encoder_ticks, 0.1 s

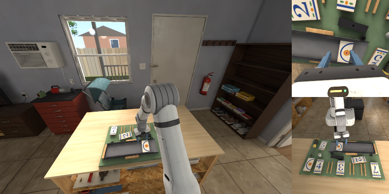R joints -10 30 116 -1 35 -1, 521 83 82, -1 -1 -100, 21 -98 1, 61. Torso joints 531. Camera 12 135 749, 87 -14 -48, -16 -99 0
1929,2387,3367,2038,2444,2035,61,531

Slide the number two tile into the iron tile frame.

1893,2421,3293,2027,2481,1834,72,531
